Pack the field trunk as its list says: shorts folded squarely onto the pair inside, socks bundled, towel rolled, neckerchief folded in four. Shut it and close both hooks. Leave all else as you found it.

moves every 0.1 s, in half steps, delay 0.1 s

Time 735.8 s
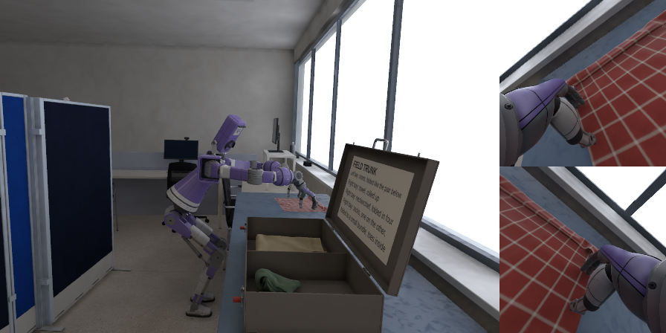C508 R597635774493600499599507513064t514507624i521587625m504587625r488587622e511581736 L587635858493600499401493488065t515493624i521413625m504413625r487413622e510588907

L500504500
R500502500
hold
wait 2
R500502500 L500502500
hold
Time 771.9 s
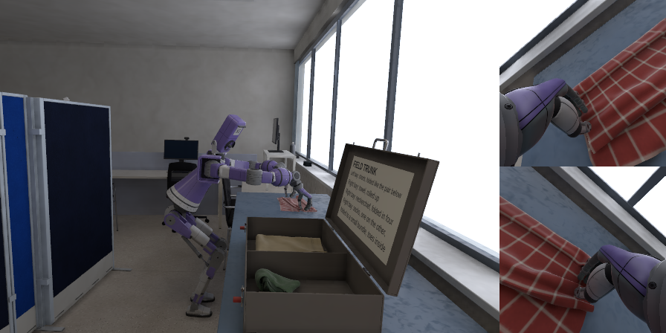C508 R591637774487599498599513507016t515531624i521562625m504562625r488563621e509581733 L577634857486599499401486493021t515471624i521435625m504435625r488435622e507589910

L492500499500500496500t500502500i500499500m500499500r500498500
L492500499500500496500t500506500i500494500m500494500r500493500
L492500499500500496500t500502500i500499500m500499500r500498500
L492500499t500507500i500493500m500493500r500494500
L492500499500500498500t500501500i500499500m500499500r500499500
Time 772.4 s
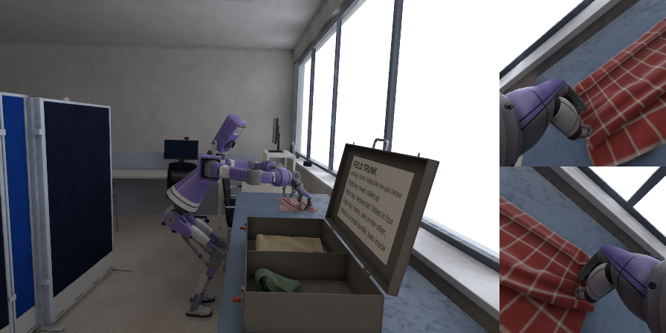C508 R591637774487599498599513507016t515531624i521562625m504562625r488563621e509581733 L575634857490599500401490493032t515477624i521430625m504430625r488428622e506589912

L492500499t500506500i500494500m500494500r500494500
L492502499500500498500t500501500i500499500m500499500r500499500
L492502499t500507500i500493500m500493500r500494500
L492500499500500498500t500501500i500499500m500499500r500499500
L492500499t500506500i500494500m500494500r500494500
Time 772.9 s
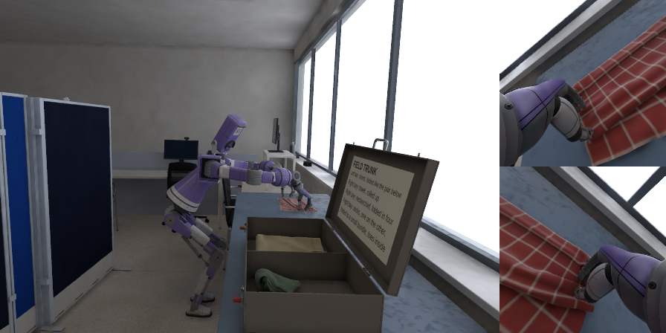C508 R591637774487599498599513507016t515531624i521562625m504562625r488563621e509581733 L573634857492600500401492493045t515483624i521423625m504423625r487423622e505590914

L492500499t500501500i500499500m500499500r500499500
L492500499t500507500i500494500m500494500r500494500
L492500499500500498500t501501500i500499500m500499500r500499500
L494504500500500496500t501506500i500494500m500494500r500494500
L496508500500500494500t500501500i500499500m500499500r500499500
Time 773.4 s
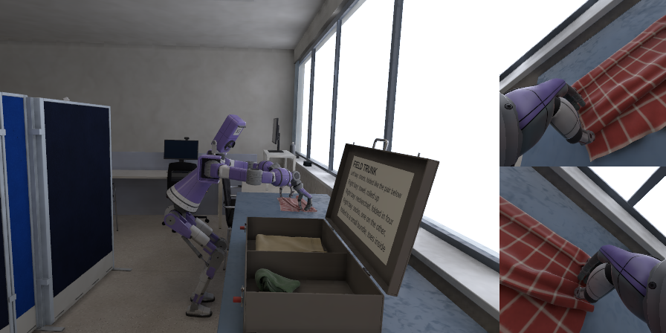C508 R591637774487599498599513507016t515531624i521562625m504562625r488563621e509581733 L571634857493600500400493493054t515488624i521418625m504418625r487418622e504590915

L496510500500500494500t500507500i500494500m500494500r500494500
L496510500501500492500t500501500i500499500m500499500r500499500
L498510500501500492500t500505500i500495500m500495500r500495500
L498510500500500494500t500501500i500499500m500499500r500499500
L500508500500502496500t500506500i500495500m500495500r500495500
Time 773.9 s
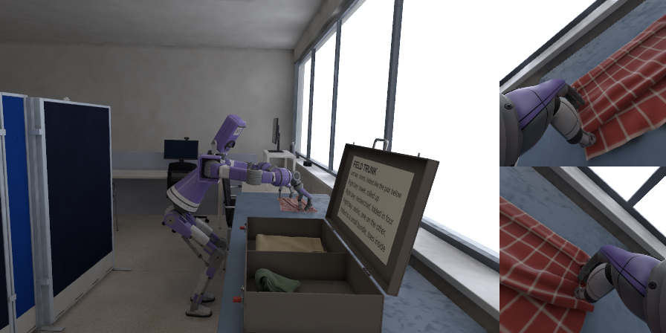C508 R591637774487599498599513507016t515531624i521562625m504562625r488563621e509581733 L571637857499600500400499493065t515493624i521413625m504413625r487412622e502592917

L504504500t500502500i500499500m500499500r500499500
L506502500500500500500t500506500i500494500m500493500r500494500
L506502500t500503500i500499500m500496500r500498500
L506502500t500508500i500494500m500490500r500494500
L506502500t500504500i500498500m500494500r500498500
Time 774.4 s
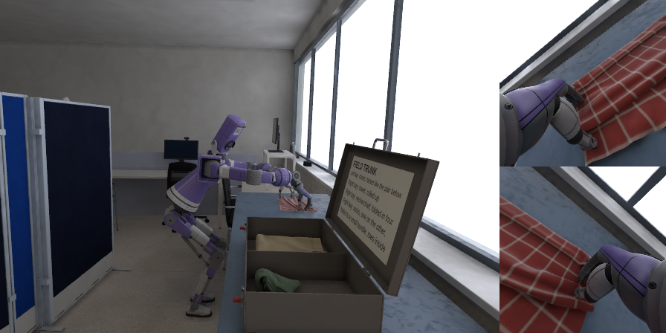C508 R591637774487599498599513507016t515531624i521562625m504562625r488563621e509581733 L572637857501600500400501493076t515499624i521408625m504408625r487407622e502593917

L506502500t500508499i500494500m500490500r500494500
L506502500r500497500
L506502500t500508499i500494500m501491500r500494500
Lt500504500
L502502500t500500501
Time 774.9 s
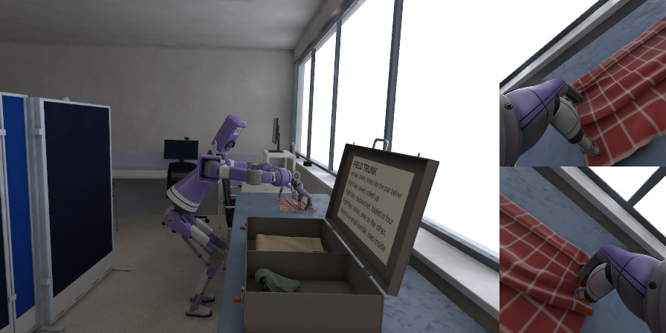C508 R591637774487599498599513507016t515531624i521562625m504562625r488563621e509581733 L573637857501600500400501493096t515510624i522399626m504395625r487400622e503593916

Lm500497500
Lt500492502i499504501m499502500r500503500
Lt500486503i499507502m499505501
Lt500483503i499509502m500507501
hold
